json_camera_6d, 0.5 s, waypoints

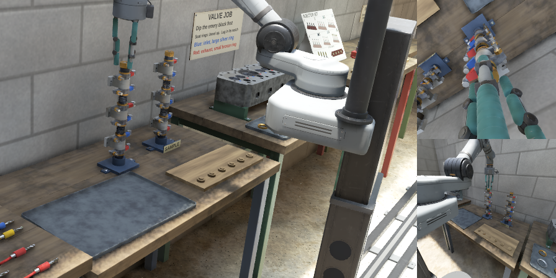R -257 -240 1736, -13 92 37, -42 29 -86, 40. Base. Camera 812, 12 -92 -37
{"arm": {"position": [-0.257, -0.240, 1.736], "rotation": [0.898, 0.271, -0.347, -0.419, 0.287, -0.861], "gripper": 0.040}, "base": [0.000, 0.000, 0.000]}

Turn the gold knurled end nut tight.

{"arm": {"position": [-0.257, -0.240, 1.736], "rotation": [0.872, -0.067, 0.485, 0.470, 0.391, -0.791], "gripper": 0.040}, "base": [0.000, -0.001, 0.000]}
